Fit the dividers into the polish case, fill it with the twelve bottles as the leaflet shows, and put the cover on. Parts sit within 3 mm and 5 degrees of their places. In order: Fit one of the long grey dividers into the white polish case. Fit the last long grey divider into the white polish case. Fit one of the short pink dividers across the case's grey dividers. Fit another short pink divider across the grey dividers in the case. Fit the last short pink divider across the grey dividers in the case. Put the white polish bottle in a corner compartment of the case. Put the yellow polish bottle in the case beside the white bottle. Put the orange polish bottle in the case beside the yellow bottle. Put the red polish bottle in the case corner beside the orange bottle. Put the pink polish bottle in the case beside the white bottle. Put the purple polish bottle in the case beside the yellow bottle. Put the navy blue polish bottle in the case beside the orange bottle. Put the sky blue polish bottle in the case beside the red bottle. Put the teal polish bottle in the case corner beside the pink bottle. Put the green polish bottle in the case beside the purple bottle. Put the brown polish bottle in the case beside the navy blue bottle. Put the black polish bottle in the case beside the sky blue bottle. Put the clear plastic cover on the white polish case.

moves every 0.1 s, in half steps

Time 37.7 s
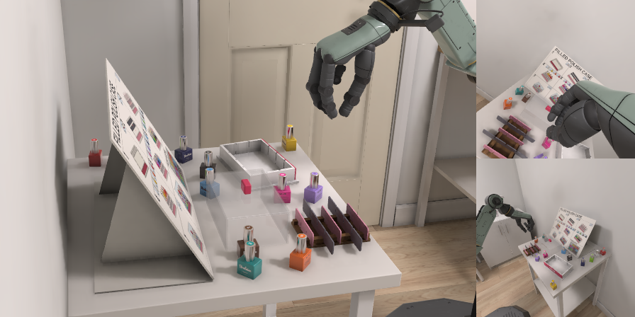C525 R548602524493600498403493478008t520543649i531569650m508570650r487548580e639596577

R500540500e500540500
R500538500e500540500
R500538500e500540500
R500538500e500540500
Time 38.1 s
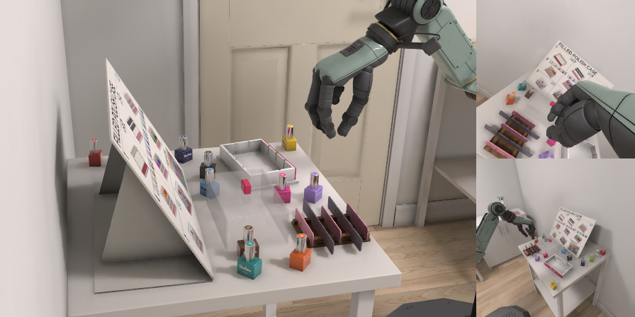C525 R548611524493600498403493478008t520543649i531569650m508570650r487548580e639605578

R500538500e498540500
R500540500e500540500
R500540500e500540500
R500540500e500540500
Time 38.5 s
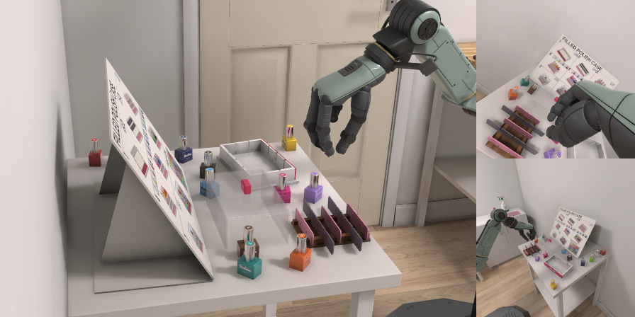C525 R548620524493600498403493477008t520543649i531569650m508570650r487548580e639614578

R500536500e498540500
R500528500e493540496
R500516500e493528494
hold
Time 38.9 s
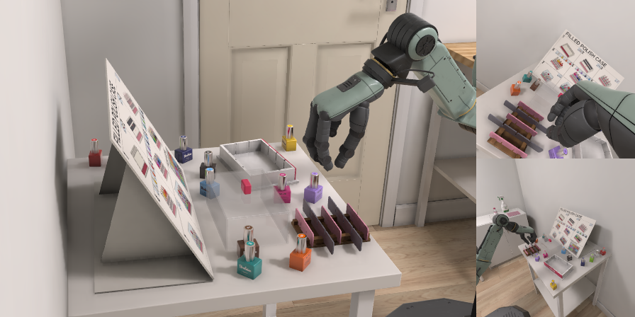C525 R548626524493600498403493477008t520543649i531569650m508570650r487548580e638622577

hold
hold
hold
hold
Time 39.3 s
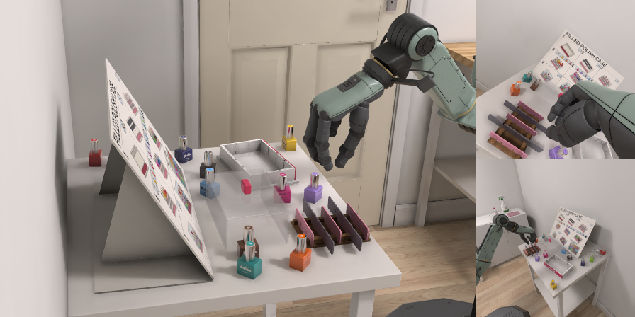C525 R548626524493600498403493477008t520543649i531569650m508570650r487548580e638622577

R502524500
R504546501
R514558503
R520560503
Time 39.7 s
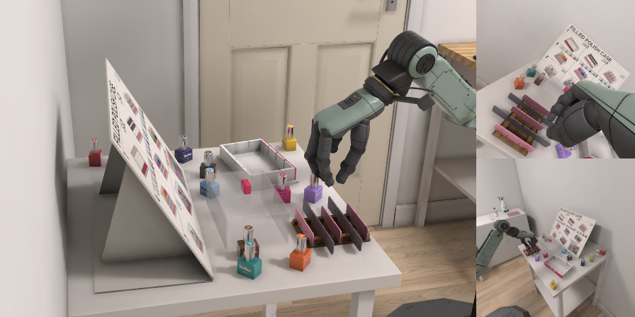C525 R550636525493600498403493478008t520543649i531569650m508570650r487548580e643622581

R516556502500502500500
R506544501
R500524500
R500508500
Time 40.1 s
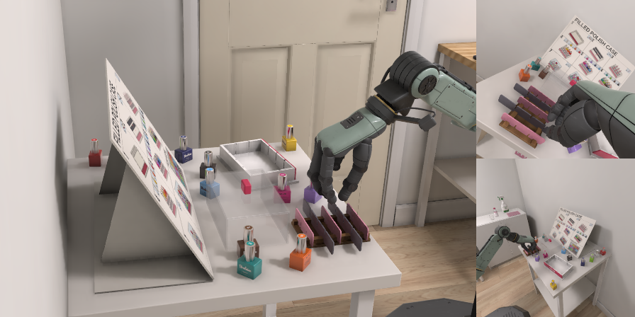C525 R552644525493600498403493478008t520543649i531569650m508570650r487548580e648621584

hold
hold
hold
R498512500
R496526499
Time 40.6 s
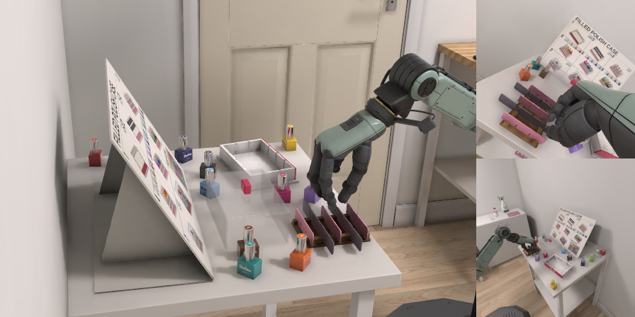C525 R552646525493600498403493478008t520543649i531569650m508570650r487548580e648621585

R498528500
R500522500
R500512500
hold
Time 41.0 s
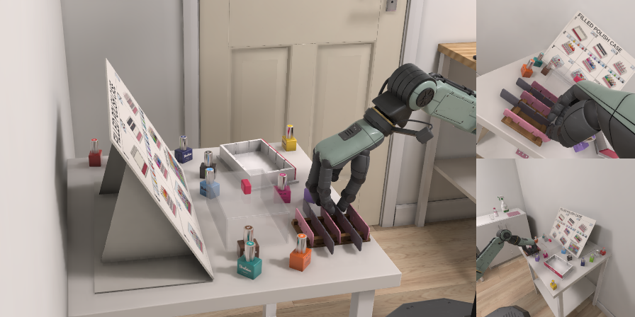C525 R551650525493600498403493478008t520543649i531569650m508570650r487548580e649621585

hold
hold
Rt500504500i500497500m500496500
Rt500506500i500495500m500495500
Rt500506500i500495500m500494500
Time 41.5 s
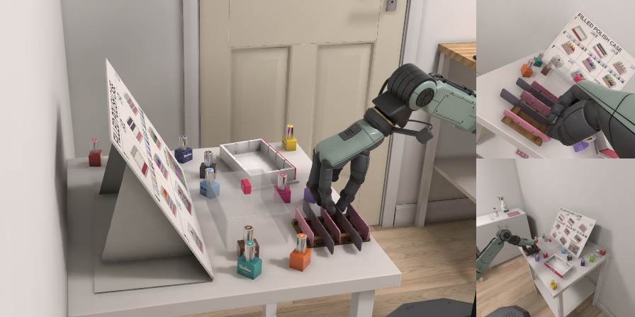C525 R551650525493600498403493478002t520546649i531567650m508567650r487548580e649621586

Rm500498500
R500486500t500505498i499499499m500498498r500500499
R500464500t501510496i499497498m500496497r500500496
R493444511500498500500t501513495i499495498m500494497
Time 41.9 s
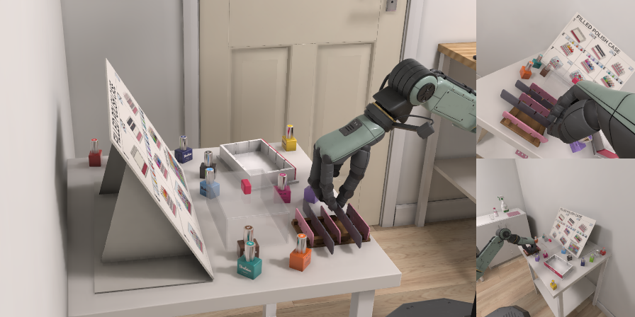C525 R551647525493600498403493478000t520547649i530565650m508565650r487549580e648621585

R483430527500496500500i499494498r500500496
R472436549500494500500r500500497
R461456567500494500500r500500497
R455474576500494500500r500500497
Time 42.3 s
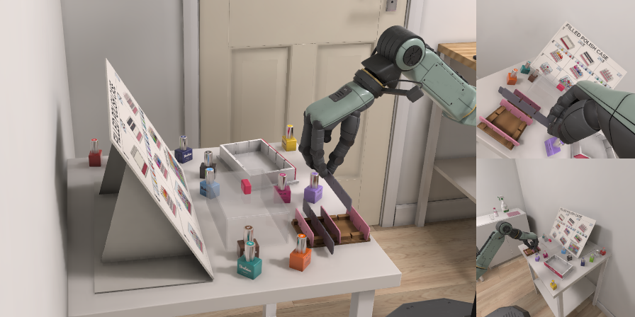C525 R546633535493600497404493474000t520549648i531565650m509565650r487549574e644622580

R454486580500494500500r500501497
R454494582500494500500
R451498583500494500500r500501497
R449500586502494500500
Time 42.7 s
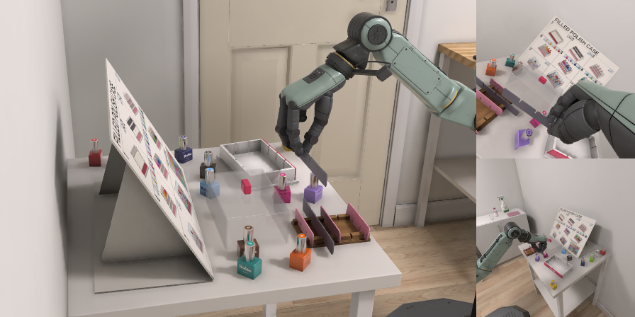C525 R535631553493600496405493469000t520549648i531565650m509565650r487550570e638622578

R448502590502494500500
R447500592500494500500r500501498
R447500594500494500500
R447502592502494500500
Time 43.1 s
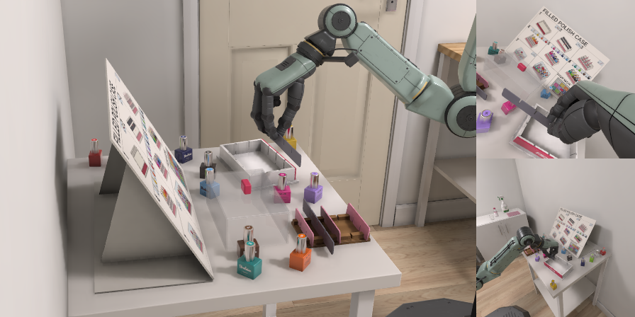C525 R523631574494600495407492464000t520549648i531565650m509565650r487551568e626621580

R452512581502494500500
R459524570500494500500
R475534545
R489540520
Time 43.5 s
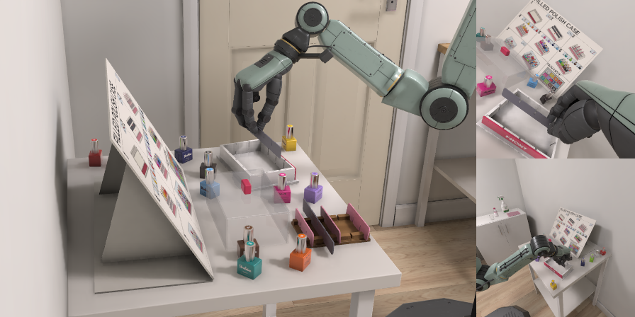C525 R514636589494600495408493460000t520549648i531565650m509565650r487551567e617619585

R497528505501500502500
R500510500
hold
hold
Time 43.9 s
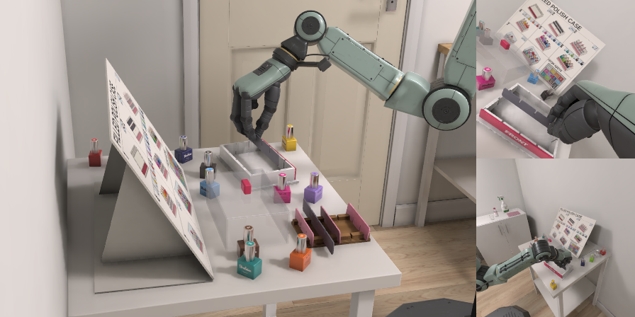C525 R514640590493600495409492460000t520549648i531565650m509565650r487551567e618619585

hold
R502508500499498498500
R503516503
R501514502
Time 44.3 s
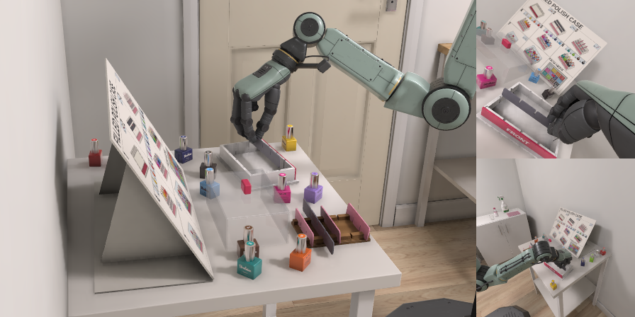C525 R514641590495600495409493459000t520549648i531565650m509565650r487551567e618619585

R502508500
R502504500500498500500
hold
R502502500500498500500
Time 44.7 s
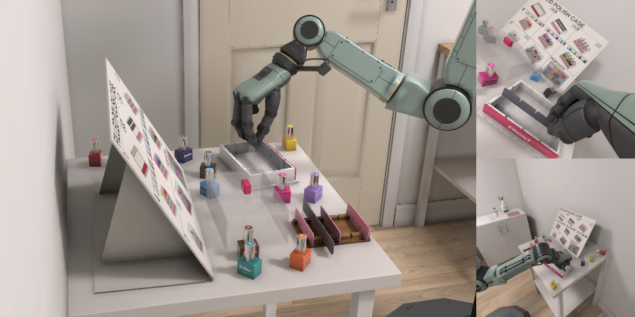C525 R515643590495600495409493459000t520548648i531565650m509565650r487551567e619619585

R502504500
R500504500
R498502500500502500500
R496502499500504500500
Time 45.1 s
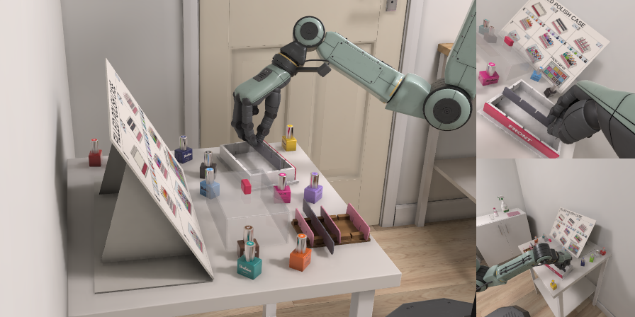C525 R514643590495600494409493459000t520548648i531565650m509565650r487551567e619619585

R496502499
R498502500500502500500
R498502500
R500504500
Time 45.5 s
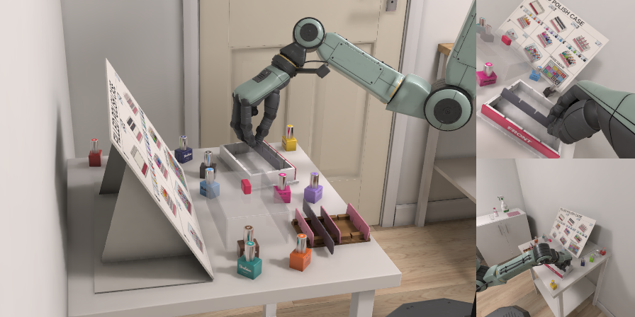C525 R514644590495600494409493460000t520548648i531565650m509565650r487551567e619619585

R502504500
R502504500500498502500
R500504500
R500504500
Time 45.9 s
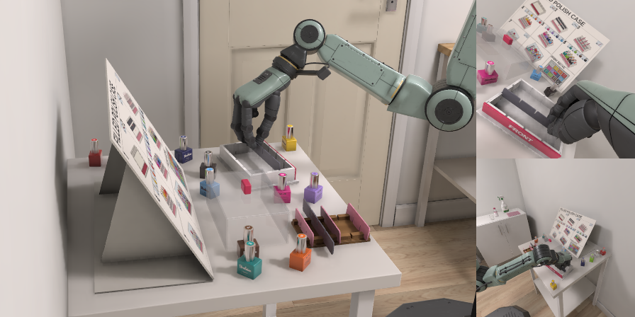C525 R514645590494600494409492459000t520549648i531565650m509565650r487551567e620620585

hold
hold
hold
R500508500
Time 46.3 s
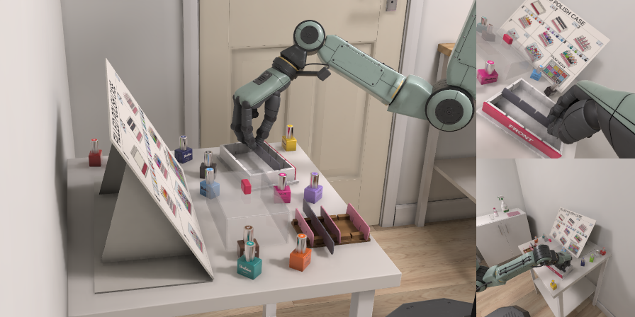C525 R514645590494600494409492459000t520548648i531565650m509565650r487551567e620620585

R500518500
R500520500
R500516500
hold
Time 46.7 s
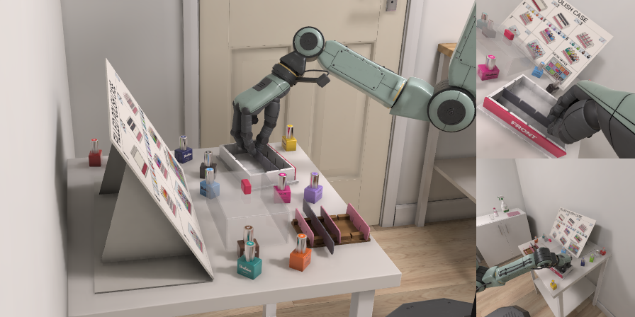C525 R514649590494600494409492459000t520548648i531565650m509565650r487551567e621620584

hold
hold
Rt501506498i499497499m499497499
Rt500499500i500499500m500499500
Ri500501500m500501500
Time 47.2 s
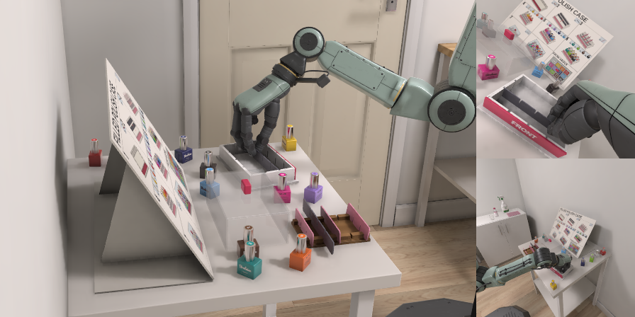C525 R514649590494600494409492459000t520547649i531565650m508565650r487551567e621620584

hold
Rt500500499i500502500m500501500
Rt500499500m500502500
Rt500497500i500503500m500503500
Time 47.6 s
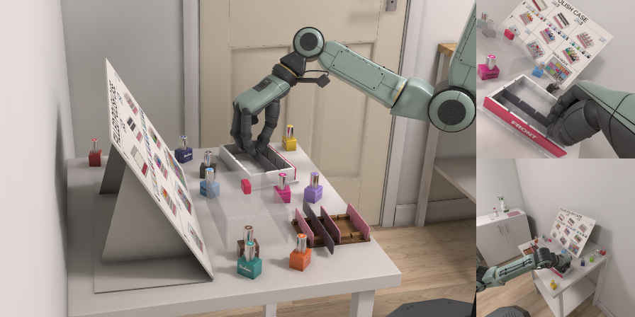C525 R514649590494600494409492459002t520546648i531567650m509567650r487551567e621620584

Rt500498500i500501500
Rt500498500i500501500r500498505
Rr500499506
R500488500r500500508
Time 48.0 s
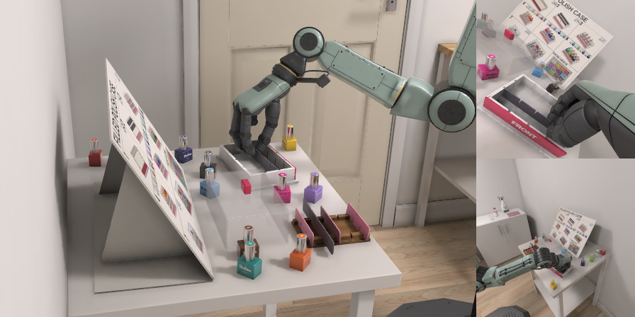C525 R514649590494600494409492459006t520544648i531569650m509569650r487549572e621620584

R500466500r500499507
R505446489r500499505
R511434472500502498500r500499503
R519442447502506499500
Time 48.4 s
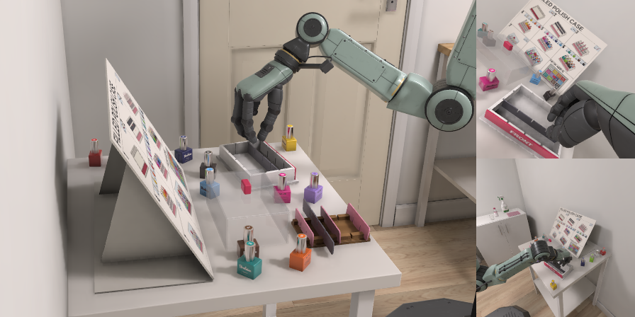C525 R516638587494600495409492460006t520544648i531569650m509569650r487548579e619619584

R528466418502508500500
R533488403500506500500
R536496400500506500500
R536500400500508500500
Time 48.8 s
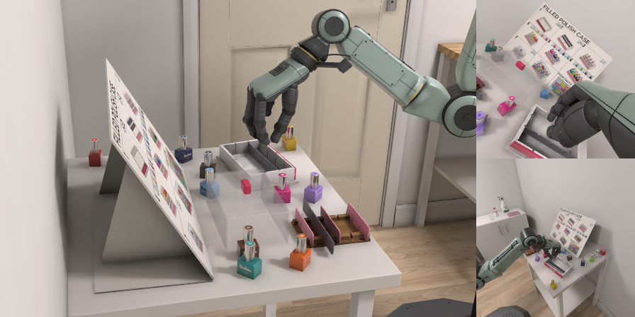C525 R522634567493600496406493465006t520544648i531569650m509569650r487548579e627621579

R536500402500508500500
R536500402500506500500
R536500402500506500500
R536504402498508500500
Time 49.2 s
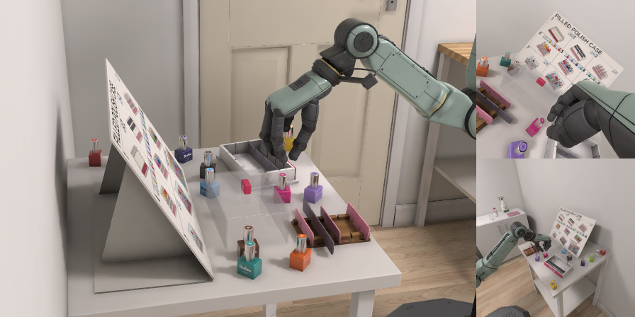C525 R530634545493600498405493471006t520544648i531569650m509569650r487548579e634622577

R535508404498508500500
R531516411500506500500
R526526426500504500500
R519536447498504500500
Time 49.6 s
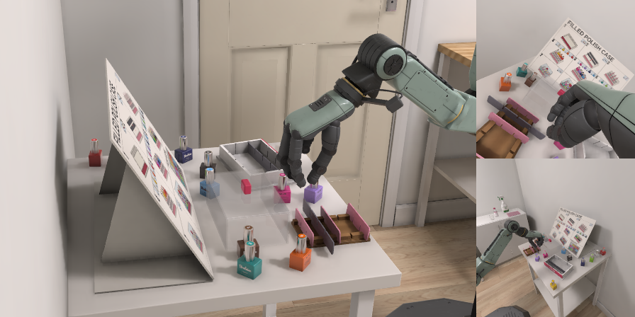C525 R537637526493600499403493476006t520544648i531569650m509569650r487548579e636622576

R511540472
R504530491
R500514498500500500500
hold
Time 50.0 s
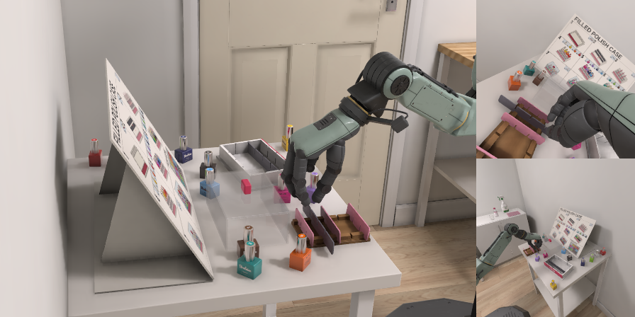C525 R539643522493600499403493478006t520544648i531569650m509569650r487548579e638622577

R500500500
hold
hold
hold
R500512500
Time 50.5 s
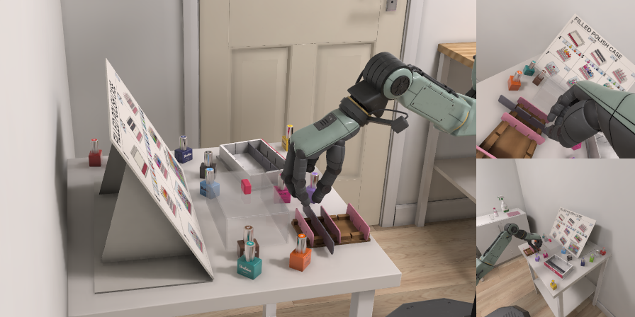C525 R539644522493600498403493478006t520544648i531569650m509569650r487548579e638622577

R500526500
R500528500
R500522500
R500514500
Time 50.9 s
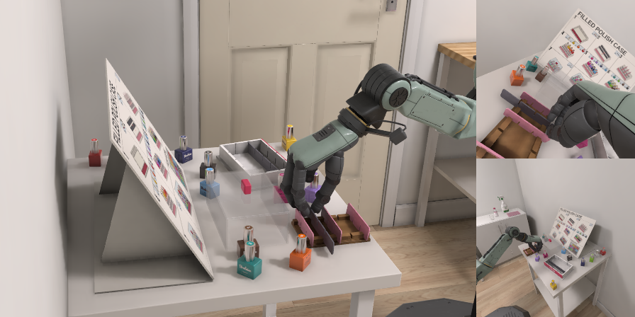C525 R539649522493600499403493478006t520544648i531569650m509569650r487548579e639622578

hold
hold
hold
Rt500503500i500496500m500496500
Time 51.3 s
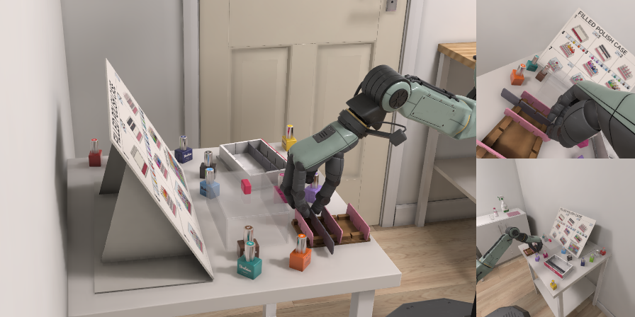C525 R539650522493600499403493478006t520544648i531569650m509569650r487548579e640622578

Rt500504500i500495500m500494500
Rt500504500i500494500m500494500
Ri500496500
R500488502t500504499i499498499m499498499
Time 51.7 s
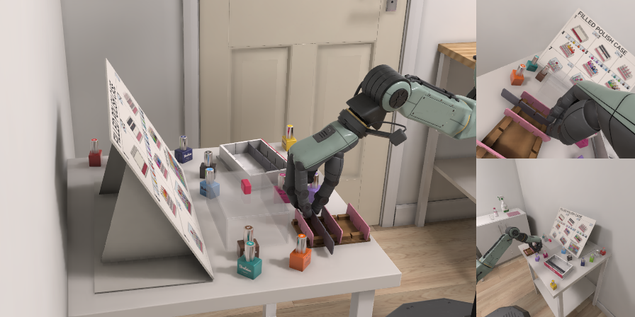C525 R539649522493600499403493478000t520545649i531564651m509564651r487548579e640622578

R500466502t501510496i499497498m499497497r500500497
R493446513500498500500t501514495i499496497m499495496r500500496
R481436535500496500500t501512496i499495498
R472440557498494500500i499494498m500494498r500500497
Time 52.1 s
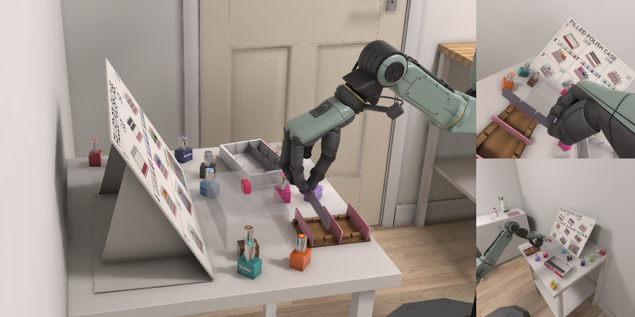C525 R536637527493600498403492476000t520548648i531565650m508564649r487548575e637622576

R464456576499494498500r500500497
R457472586500494498500r500500497
R454482592500494500500m499494497r500501497
R454490592500494500500i498494498r500501497
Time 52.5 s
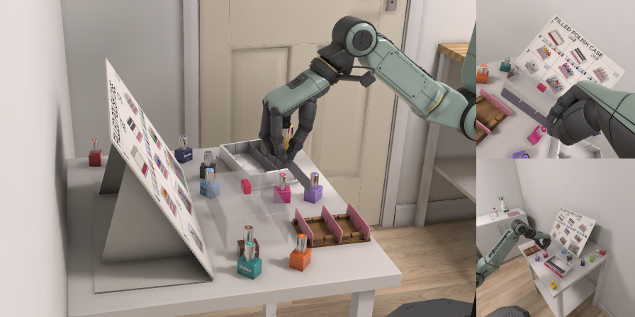C525 R527631547494600496405493471000t520547648i531564650m508564650r487549571e630621576

R454494592502494500500
R454498592502494500500r500501497
R455500592500494500500
R455500592500494502500
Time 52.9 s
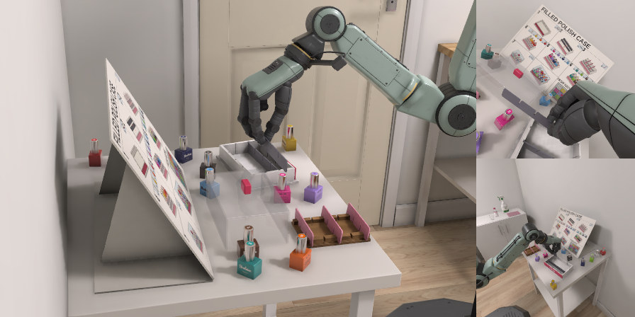C525 R516631567494600496406493466000t520547648i530564650m508563650r487550568e621620579

R454502592500494502500r500502499
R457510584502496500500
R464520572502496500500
R476532550500496500500
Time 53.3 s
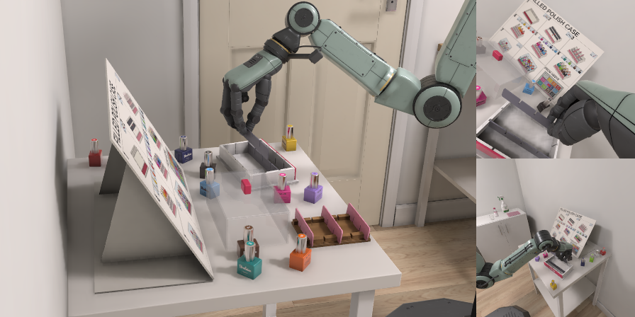C525 R508634585494600495408492462000t520547648i530564650m508563650r487552567e612618585

R488540524
R496532507502500500500
R500514500
hold
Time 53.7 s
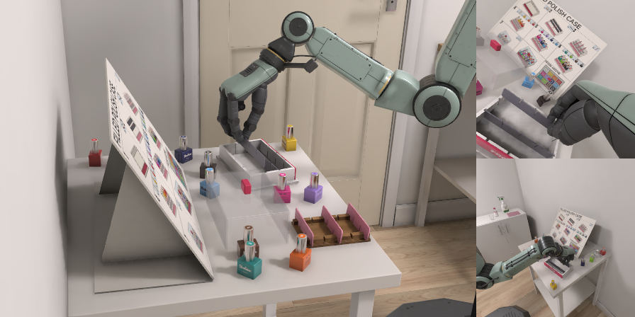C525 R507640586494600496408493461000t520547648i530564650m508563650r487552567e613618585

R502500500
hold
R500500500
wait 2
R498508500500498500500
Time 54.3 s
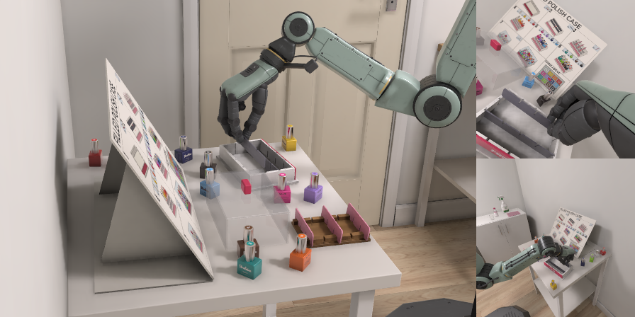C525 R507640587494600496408493461000t520547648i530564650m508563650r487552567e613618585

R498516500498494501500
R500514500
R500508500
R502504500
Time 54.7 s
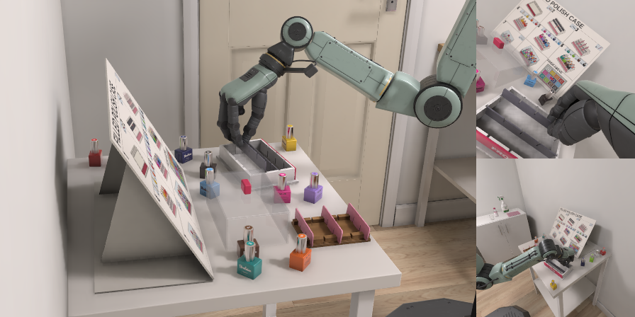C525 R506642586493600494409492459000t520547648i530564650m508563650r487552567e613618585

R502504500500498500500
R502502500
R502502500
R500502498
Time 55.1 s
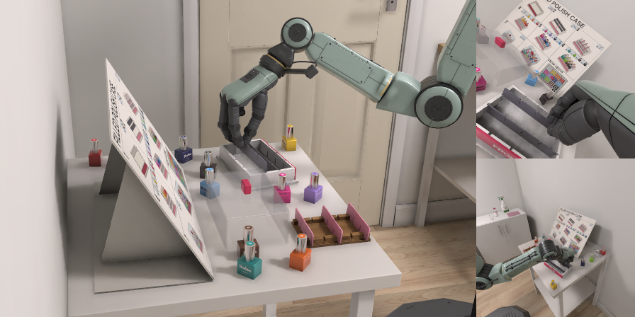C525 R507643587493600494410491458000t520547648i530564650m508563650r487552567e614618585

R499502498
R496502499502502500500
R496502499502504500500
R498502500500504500500
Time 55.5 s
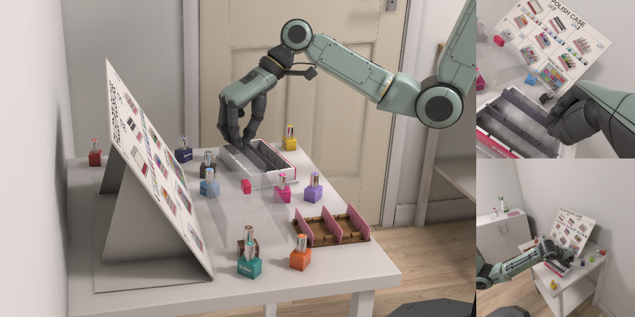C525 R506644586493600495409492459000t520547648i530564650m508563650r487552567e614618585

R498502500
R500504500
R500504500500498500500
R502504500
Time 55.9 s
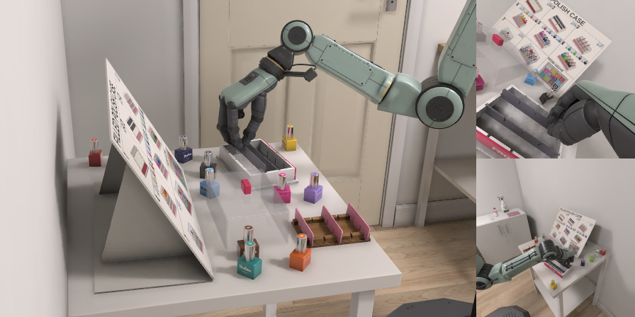C525 R506644586493600495409492460000t520547648i530564650m508563650r487552567e614618585

R502504500
hold
hold
hold
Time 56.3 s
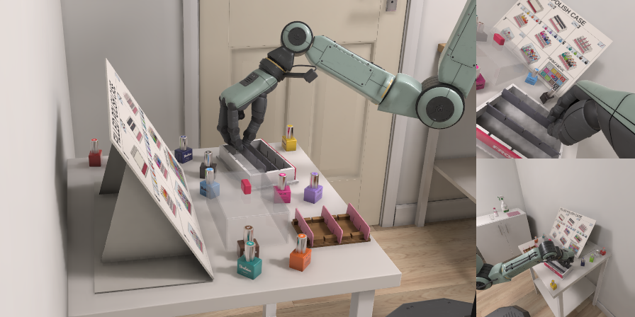C525 R506645586493600495409492459000t520547648i530564650m508563650r487552567e614618585

R500510500
R500516500
R500512500t500512496m500495498
hold
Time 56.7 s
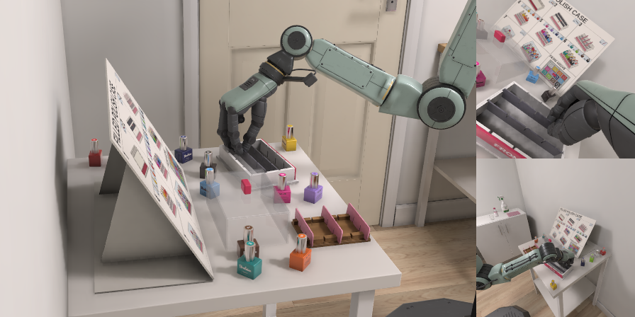C525 R506647586493600495409492460000t519547648i530564650m508564650r487552567e615618585

R500500500
hold
Rt500509497i499496498m499496498
Rt500503499i500499499m500499499
Rt500499500i500501500m500501500
hold
Rt500499500i500501500m500501500
